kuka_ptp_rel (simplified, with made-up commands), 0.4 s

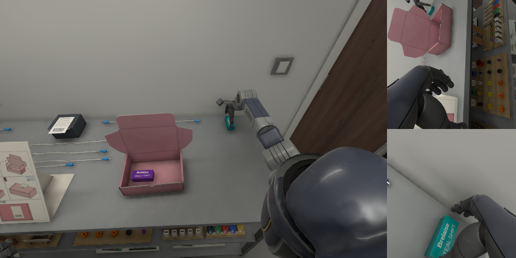R joints 55 57 -48 41 37 -52 3, 594 -578 903, 0 1 -100, 88 -47 -1, 96, tips 15 -12 123, 21 101 126, 4 106 126, -13 107 122, -28 105 102. L joints 99 51 -80 102 89 -80 -93, 403 348 982, 42 7 -91, -17 99 0, 67, tips 15 -6 124, 21 -87 125, 4 -87 125, -12 -88 121, -27 -88 109. Torso joints 659. Base. Head -32 45. Camera 102 -44 1523, 60 -37 -71, -53 -85 0

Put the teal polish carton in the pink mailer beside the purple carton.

R: PTP_REL {A1 -0.08, A2 -0.21, A3 0.03, A4 -0.32, A5 -0.03, A6 0.42, A7 -0.14}
R: GRIP(95.7)
L: GRIP(66.5)
